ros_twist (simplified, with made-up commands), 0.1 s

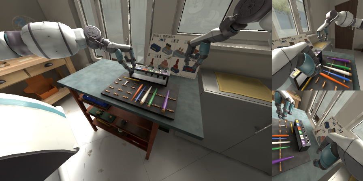R 771 189 186, -1 0 -100, 41 91 0, 13, tips 22 34 153, 23 81 155, 8 55 93. L 559 429 152, 7 -54 -84, -87 38 -31, 0, tips 20 -42 153, 25 -68 156, 9 -56 79. Camera 240 61 388, 53 55 -64, 72 -69 0

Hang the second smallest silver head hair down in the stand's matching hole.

right_twist: {linear: {x: 0.000, y: 0.000, z: 0.000}, angular: {x: 0.00, y: 0.00, z: 0.00}}
right_gripper: {position: 0.013}
right_thumb: {thumb_x: 0.000, thumb_y: 0.000, thumb_z: 0.000}
right_index: {index_x: 0.000, index_y: 0.000, index_z: 0.000}
right_middle: {middle_x: 0.000, middle_y: 0.000, middle_z: 0.000}
left_twist: {linear: {x: 0.111, y: 0.064, z: 0.051}, angular: {x: -0.73, y: 0.40, z: 0.58}}
left_gripper: {position: 0.000}
left_thumb: {thumb_x: 0.000, thumb_y: 0.011, thumb_z: 0.003}
left_index: {index_x: 0.000, index_y: 0.000, index_z: 0.000}
left_middle: {middle_x: 0.000, middle_y: 0.000, middle_z: 0.000}
